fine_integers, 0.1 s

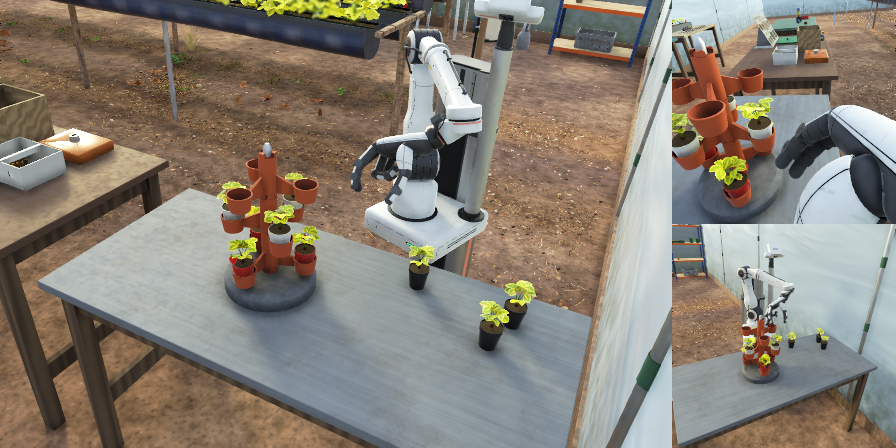R 440 142 270, 63 7 -78, 14 -99 2, 80, tips 21 16 177, 33 117 178, 9 117 178, -14 57 94, -31 56 84. Base. Camera 1424 971 967, -61 -59 -53, -72 70 4
44006,14229,27043,-29276,-2083,-10380,8004,2135,1577,17674,3345,11714,17807,883,11709,17780,-1393,5714,9357,-3058,5585,8443,0,0,0

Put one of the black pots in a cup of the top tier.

40462,17041,24183,-28970,-3315,-9969,8049,2152,1525,17671,3342,11735,17808,879,11724,17780,-1394,5717,9375,-3036,5585,8445,8,-23,1
